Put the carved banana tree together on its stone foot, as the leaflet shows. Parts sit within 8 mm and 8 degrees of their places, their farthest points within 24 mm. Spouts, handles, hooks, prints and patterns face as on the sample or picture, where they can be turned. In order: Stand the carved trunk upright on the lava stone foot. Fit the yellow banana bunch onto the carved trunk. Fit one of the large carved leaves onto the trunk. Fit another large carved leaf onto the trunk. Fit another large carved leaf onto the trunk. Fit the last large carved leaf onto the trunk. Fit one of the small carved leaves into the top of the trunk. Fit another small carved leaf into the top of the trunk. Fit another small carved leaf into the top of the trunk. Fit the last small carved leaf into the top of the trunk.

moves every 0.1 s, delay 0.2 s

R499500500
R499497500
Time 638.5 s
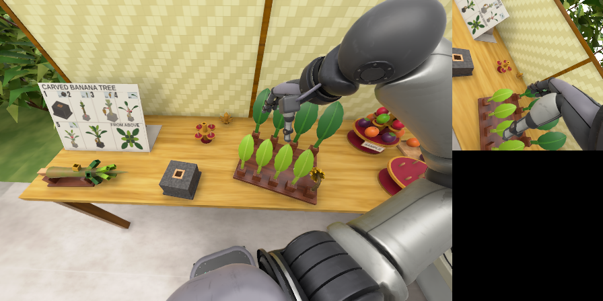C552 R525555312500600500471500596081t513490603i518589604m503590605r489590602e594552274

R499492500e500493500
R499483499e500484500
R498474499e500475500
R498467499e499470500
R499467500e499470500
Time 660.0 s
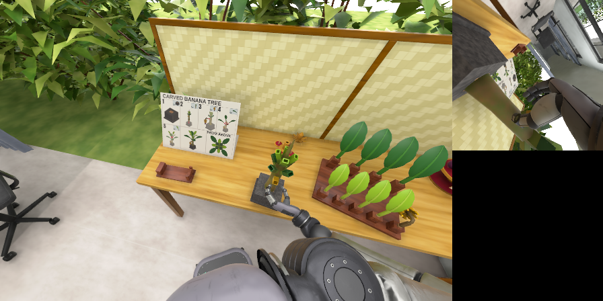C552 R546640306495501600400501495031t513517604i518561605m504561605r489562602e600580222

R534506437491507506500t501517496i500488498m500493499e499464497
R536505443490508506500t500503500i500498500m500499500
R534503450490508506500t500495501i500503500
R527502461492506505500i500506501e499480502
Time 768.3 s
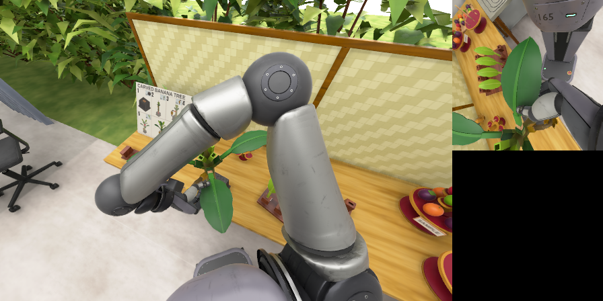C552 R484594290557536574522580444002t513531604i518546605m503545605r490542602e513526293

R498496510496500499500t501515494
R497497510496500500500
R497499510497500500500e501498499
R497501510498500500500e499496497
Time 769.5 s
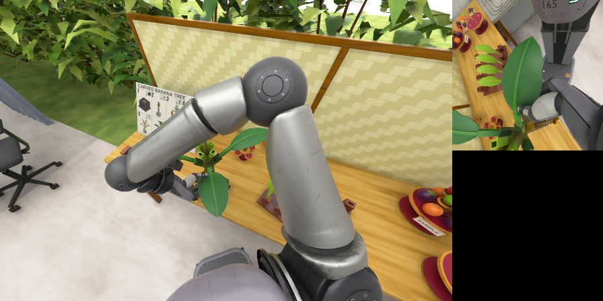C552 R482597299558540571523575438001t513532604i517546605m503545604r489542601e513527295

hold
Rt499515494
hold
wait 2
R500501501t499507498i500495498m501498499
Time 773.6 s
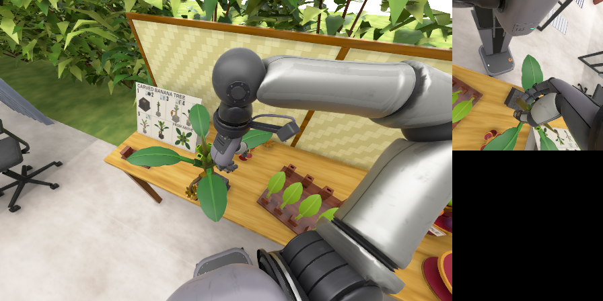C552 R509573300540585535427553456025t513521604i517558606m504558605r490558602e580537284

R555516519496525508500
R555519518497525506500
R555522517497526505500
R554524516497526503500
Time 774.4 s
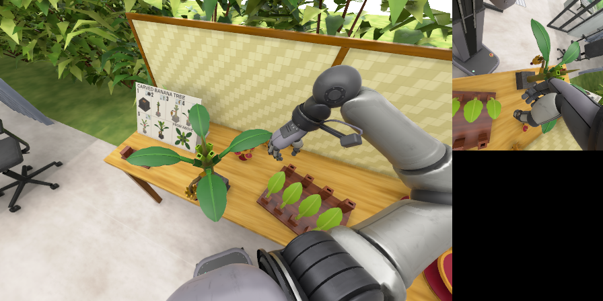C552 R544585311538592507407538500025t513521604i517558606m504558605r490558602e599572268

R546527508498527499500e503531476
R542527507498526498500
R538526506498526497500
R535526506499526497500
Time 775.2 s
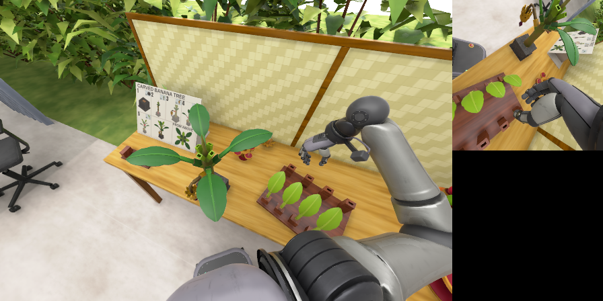C552 R570601315536592482421540546025t513521604i517558606m504558605r490558602e601587256

R513523505498526496500
R509523505498526496500
R504522505498526496500
R500521505498526496500
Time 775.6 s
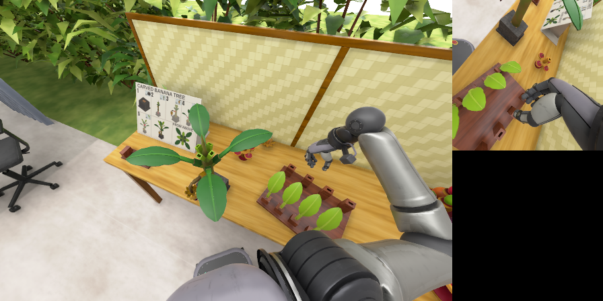C552 R577609316533590470440544566025t513521604i517558606m504558605r490558602e601589253

R495520506498526495500
R492519506497526495500e500496507
R488519506497526495500
R485518506497526495500
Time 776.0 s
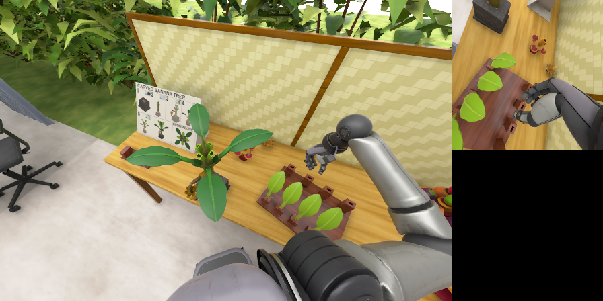C552 R577616318527587459463549579025t513521604i517558606m504558605r490558602e601589252

R482518505497526494500
R480517505497525494500
R477517505498525494500
R476516504498525494500
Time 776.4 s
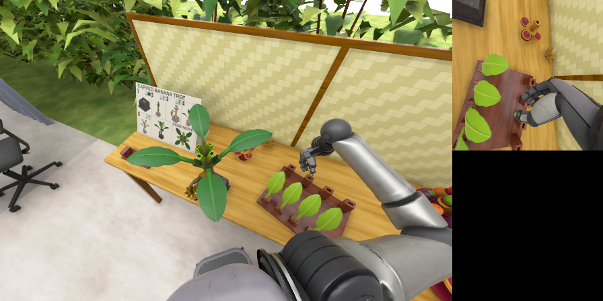C552 R573622319519584449489553584025t513521604i517558606m504558605r490558602e601586256

R474516504498526493500
R473516503498526493500
R472517502498526492500
R471517500498525492500
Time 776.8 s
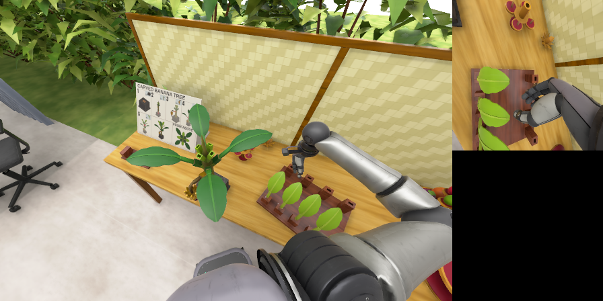C552 R565628321509581443520555581025t513521604i517558606m504558605r490558602e600577266

R473516497498523492500
R476515494499521492500
R483513491499516494500
R490511489500512496500
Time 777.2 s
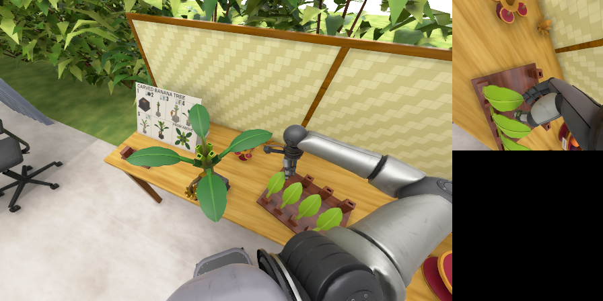C552 R556634321500580440545554571025t513521604i517558606m504558605r490558602e596568277

R496507491500507498500
hold
hold
hold
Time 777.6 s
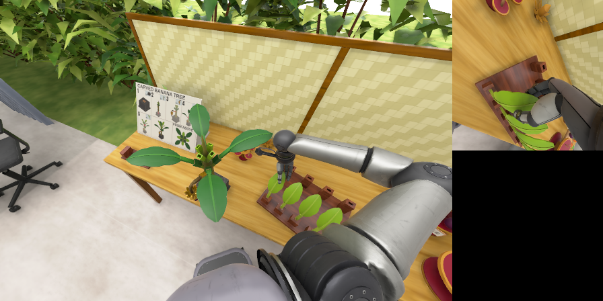C552 R553637318496580440557551564025t513521604i517558606m504558605r490558602e594566279

hold
hold
R499499499
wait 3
R503502492
R508505485499500499500
R513508476
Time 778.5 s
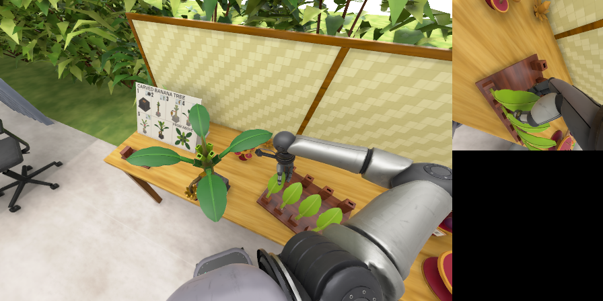C552 R553637317496580440557551564025t513521604i517558606m504558605r490558602e594567279

R516509472t500505500i500494500m500496500r500496500
R514509473m500495500r500495500
R511508477t500505500i500493500m500495500
R506505485t500504500i500493500m500495500r500495500
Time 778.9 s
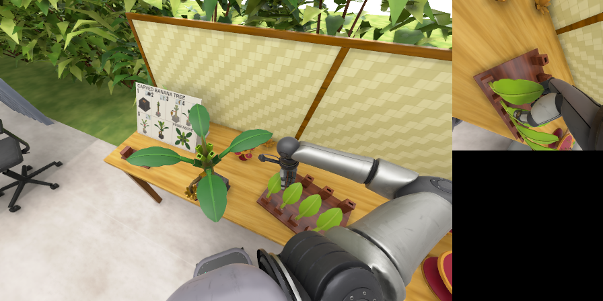C552 R557640310496579439557552564020t513523604i517555606m504556605r490556602e599575269

Rt499504500i500493500m500495500r500495500
Rt499504500i500493499m500495500r500495500
Rt500504500i500494499m500495500r500495500
Rt500501500i500497500m500495500r500495500
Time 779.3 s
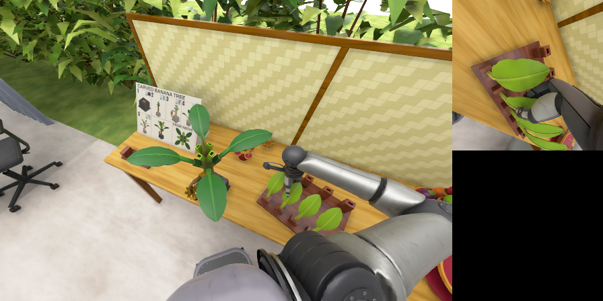C552 R560641306496579439557552564008t513528605i517547606m504550605r490550602e600579264

Rt500500499i500499500m500495500r500495500
Rt500504499i500497499m500500499r500493500
R499499500t500506498m500501499
R499494500t500506499r500499499
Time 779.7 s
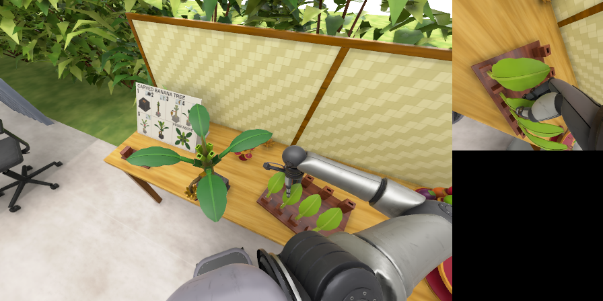C552 R560641306497579439557552564004t512528605i518545606m504545606r489545602e600579264

R500488500r500498499
R500481500
R499477500
R499474500
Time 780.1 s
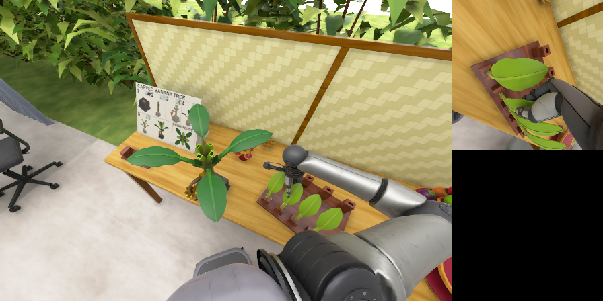C552 R560640306497579439557551564004t512527605i518543606m504546605r489543603e600580263

R499475500
R499482500
hold
hold
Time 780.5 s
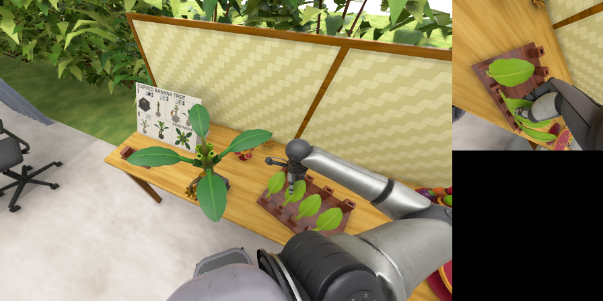C552 R560632306497579439557552564004t512527605i518543606m504546605r489542603e601580263

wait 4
R499499500
hold
hold
R494487500500496501500
R490476501499491502500r501498499
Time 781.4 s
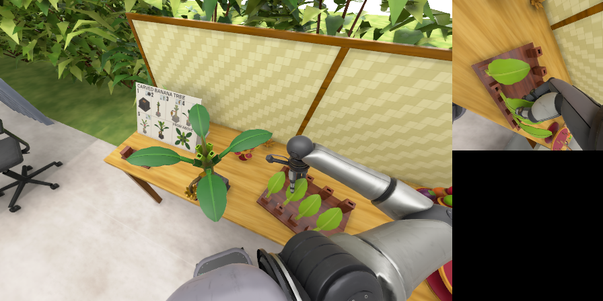C552 R560630306497579439557552564004t512527605i518543606m504546605r489542603e601580263

R484473501498484503500
R480477501498479503500
R478484501498475503500
R477489500498474503500
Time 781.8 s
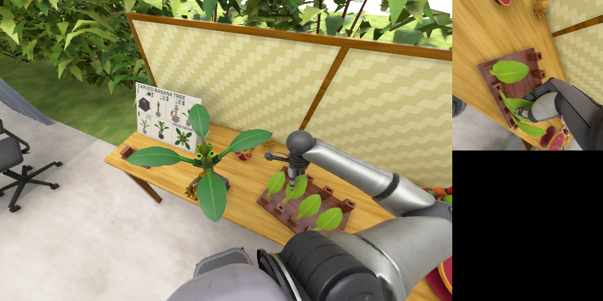C552 R557624306501578438549554569004t512527605i518543606m504546605r489542603e600579264

R476492500497474503500
R476494499497474503500
R476495499497474503500
R476496499498474503500
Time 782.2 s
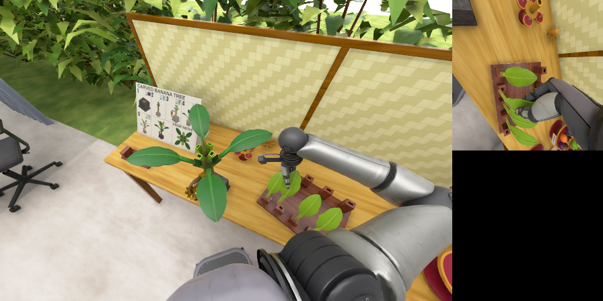C552 R550621306516577438527557578004t513527605i518543606m504546605r489542603e599573270

R476495499498473502500
R476495499498473501500
R477493498498474501500
R477493497498474501500t500505499
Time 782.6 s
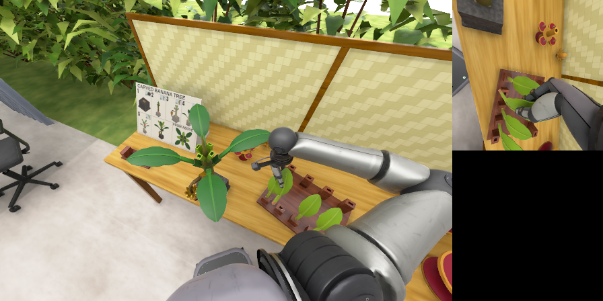C552 R544619306532576443502559581004t513527605i518543606m504546605r489542603e596567275

R477491497498474501500
R477489497498474500500
R477487497499474499500
R477486496499473499500
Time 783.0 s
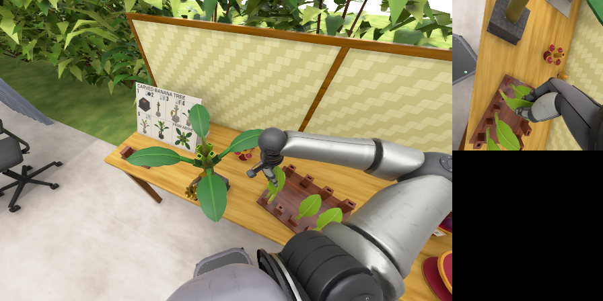C552 R536617306548575454476561575005t513527605i518542605m504546605r489542603e591559282

R477484496499473499500
R478483495499474499500
R478481495499474498500
R478480495499474498500
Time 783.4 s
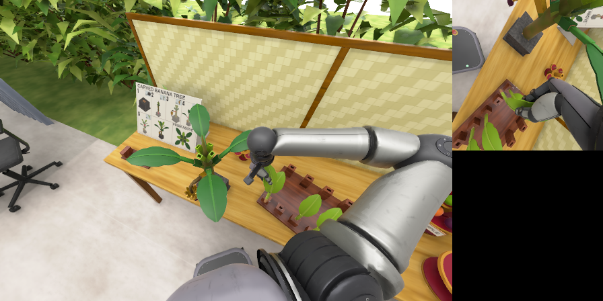C552 R530612305560574470456562564005t513527605i518542605m504546605r489542603e586552286

R477478495499474498500e484482509
R477477495499474498500e483485509
R477476495499474498500e483483507
R477475495499473497500e483481506
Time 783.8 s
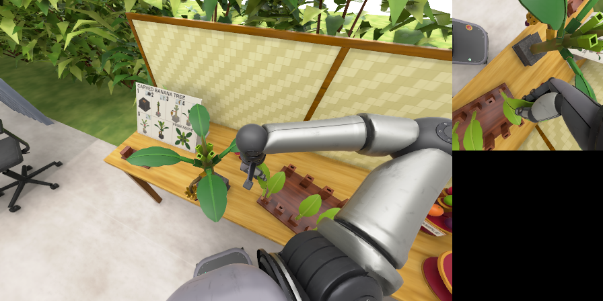C552 R523605304568572488441564549005t513527605i518542605m504546605r489542603e581546289

R477474495499473497500
R477473495500474497500
R476473496500474497500
R476472497500474497500
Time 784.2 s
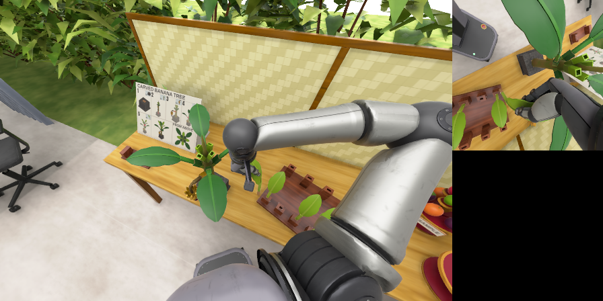C552 R517598304571570505432566531005t513527605i518542605m504546605r489542603e576541291

R475472497500474497500
R474472497500474497500
R473472497501474497500e482487503
R473473497501474497500
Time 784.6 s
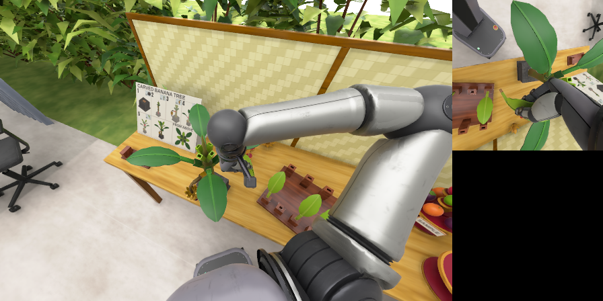C552 R509589304568568528428569509005t513527605i518542605m504546605r489542603e569534291

R472473497501474497500
R472473497501474497500
R471473497502473497500
R470474496502473497500
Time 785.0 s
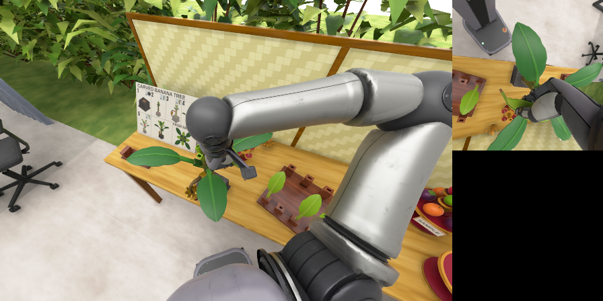C552 R500580303559566547431571489005t513527605i518542605m504546605r489542603e563529292

R468474496503474497500
R467475495503474497500e476490502
R466476495503474497500e475491503
R465478494503474496500e475492503
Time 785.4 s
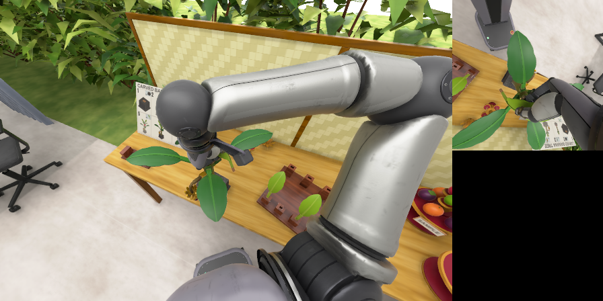C552 R491573303547563562438573473005t513527605i518542605m504546605r489542603e558526292

R465479494504474496500e474492502
R464481494504474496500
R464484494504474497500
R465490496504475497500
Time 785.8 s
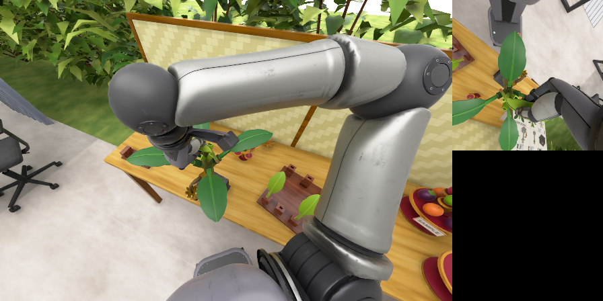C552 R479565302528558576452577458005t513527605i518542605m504546605r489542603e548523293

R472500499504479497500
R480508502504484497500
R488510502502490498500
hold
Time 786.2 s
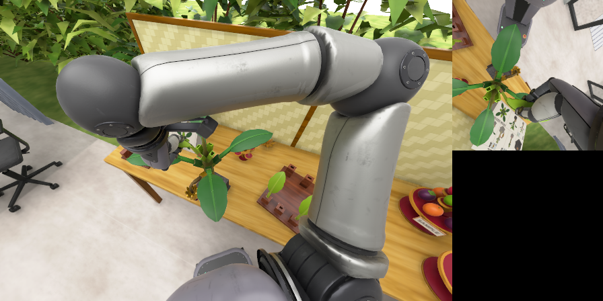C552 R469563301510554583466581451005t513527605i518542605m504546605r489542602e541522294

R498503500500498500500
hold
hold
hold
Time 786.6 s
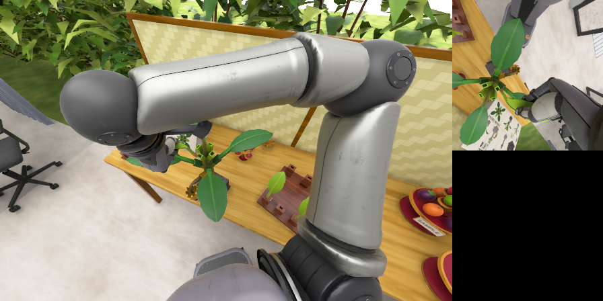C552 R467565302507554584469581450005t513527605i518542605m504546605r489542602e540523294

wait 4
R500502499502500498500
R500504499504501497500
R501505499504501497500
R500505499
R500504500501500499500
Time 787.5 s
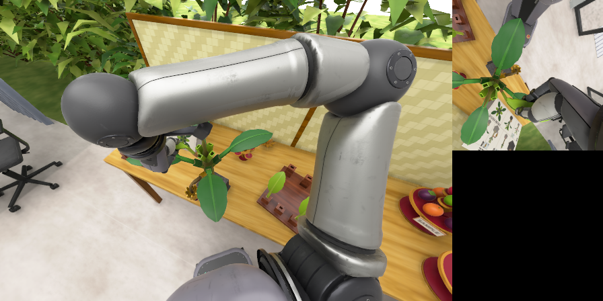C552 R468566302508552585470583453005t513527605i518542605m504546605r489542602e539522294

R500504501
R501505501
R501505501
R501506501
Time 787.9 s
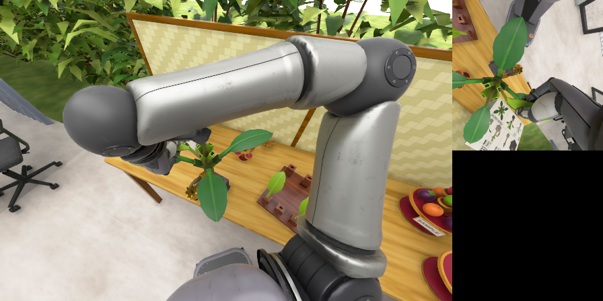C552 R468567302509550586471584454005t513527605i518542605m504546605r489542602e539522294

R501505501
R500504501
hold
hold
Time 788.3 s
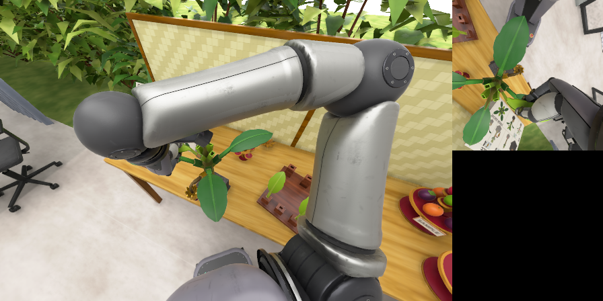C552 R468569302509550586471584454005t513527605i518542605m504546605r489542602e540523294

hold
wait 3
R501500502499500500500t500511497i500499499m500499500e502504503
R503500504499501501500t501517494i500496498m500497499e505506505
R504500507498501501500t502522491i499493496m500496498e508507505
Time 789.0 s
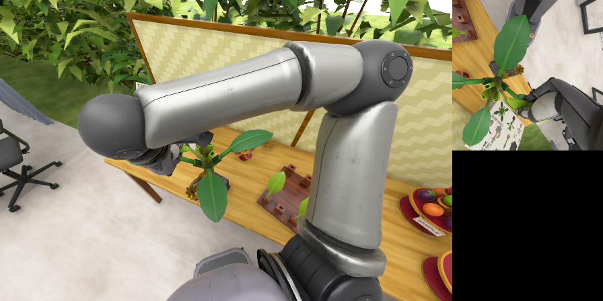C552 R468570303509550586471584454005t513527605i518542605m504546605r489542603e540523294

R505501508498501502500r501497499
R504503508t501520492i499492496
R503505507t501519493
R503508506m500499500r500497498
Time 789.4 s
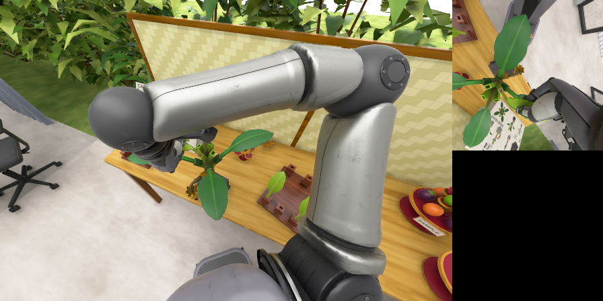C552 R470570305509552585469582452001t513529605i517543606m504543603r490542603e542525296

R502510505
R502511504
R502512504
R502512504
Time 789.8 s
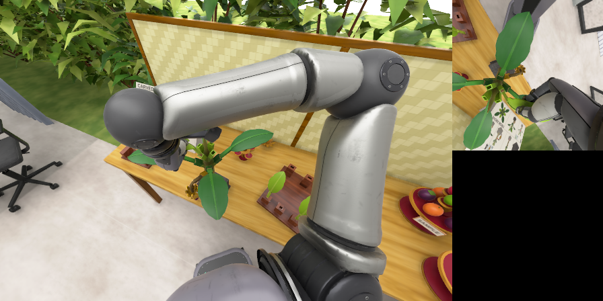C552 R471572307508553585469582452001t513529605i517542605m504543604r489542602e543526297

R502512504
R501509503
R500505502499500500500
Ri500494497r501498499
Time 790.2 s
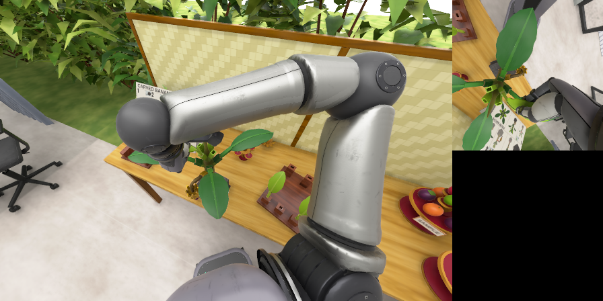C552 R471575308508553585469582452001t513528605i517542605m504543604r489542602e544527298

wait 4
R500501501499500500500t500511497i500497499r500499500
R501500499499499500500t500499500i500501500r500499500
R501499499498499501500t500499500i500502501m500502500r500502500
R501498497t500498500i500503501m500504500r500504500
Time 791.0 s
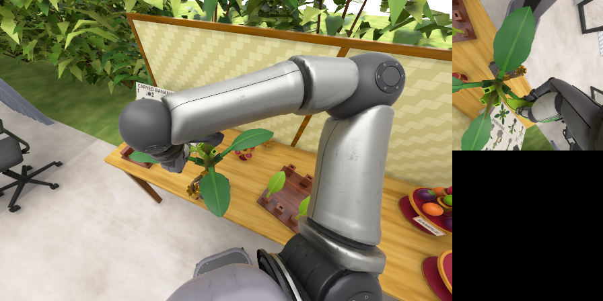C552 R471576308508553584469582452002t512527605i518541605m504542604r490542602e544527298

R505496490t500498499i500505501m500505500r500505500
R510494481t500494499i500512500m500509501r500508500e509498497
R516492473t500493499i500517499m500511501r500510500
R521491467t500497500i500511499m500509501
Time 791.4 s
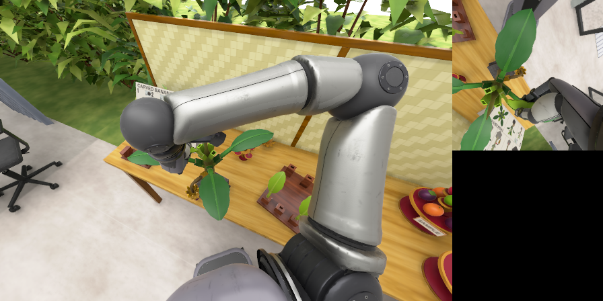C552 R472575306507555583468581450008t512525605i518544606m504546603r490545602e545527297

R524491467498502500500i500507499m500506501r500508500
R526491470496506501500
R526494481492511502500i500501500
R524496492489516503500
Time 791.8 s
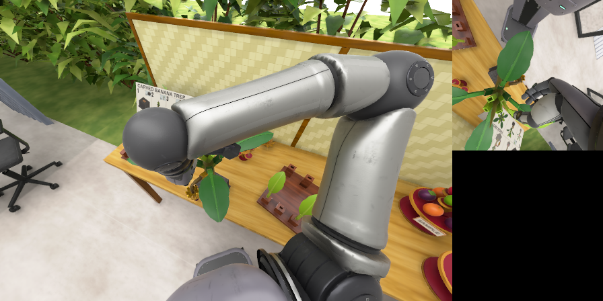C552 R479573296508555583468580450025t512520605i518558605m503557605r490556602e552525294

R521499503487519504500
R518500510487521504500e519514503
R516502513487522503500
R515502515487522503500
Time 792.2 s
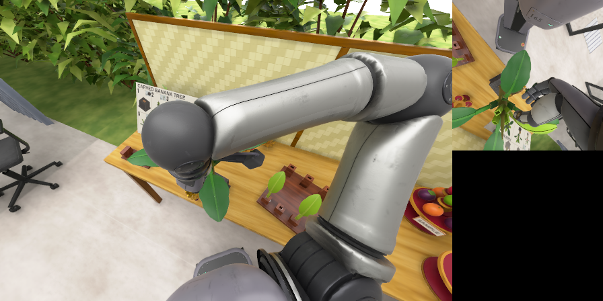C552 R486572293517563576458574447026t512520605i518559605m503558605r490558602e557527293

R515503515488522502500
R514504515489521502500
R512504513491519501500
R509503511493515501500
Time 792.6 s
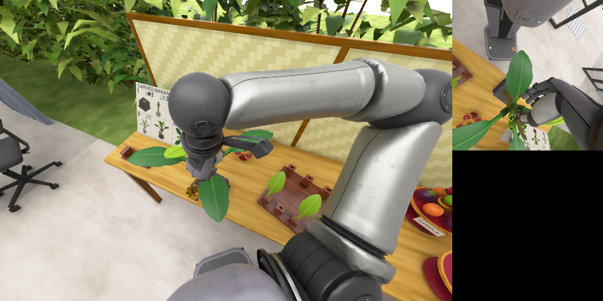C552 R493573297532575558442564450026t512520605i518559605m503558605r490558602e564532294

R505502507496510500500
hold
hold
R499499500500501500500
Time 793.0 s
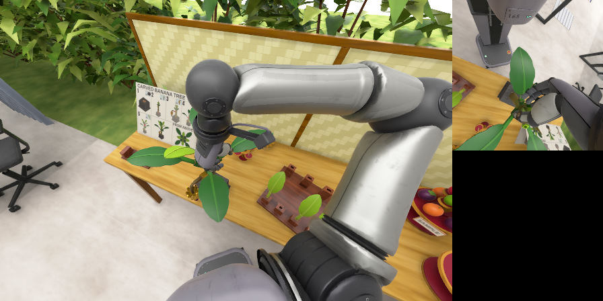C552 R496574300539579547434560455026t512520605i518559605m503558605r490558602e566534294

hold
hold
R502501502498504500500
R505502505496508500500
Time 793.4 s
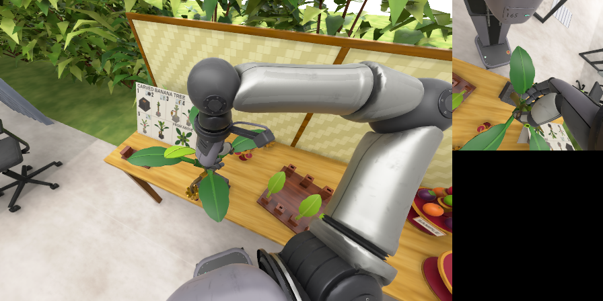C552 R496574301540579546433560456026t512520605i518559605m503558605r490558602e566534294

R509504509494514501500
R512504512493518501500
R515505513492522501500
R516506513492523501500
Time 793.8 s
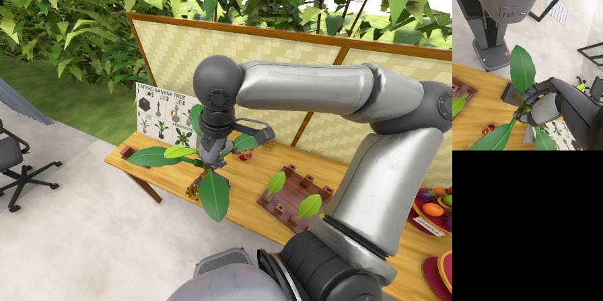C552 R499575302544581538429558460026t512520605i518559605m503558605r490558602e567535294

R517507512493524501500e514513498
R518508511493525501500e516515497
R519509510494525501500
R520509509494526501500
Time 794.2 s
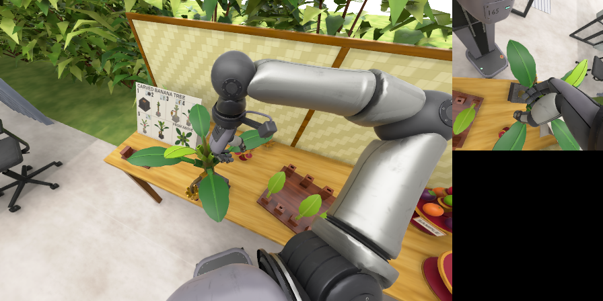C552 R505578306551585517419553477026t512520605i518559605m503558605r490558602e572539293

R521509507495525501500
R521509505496526501500
R522510504497525502500
R522510503497526502500
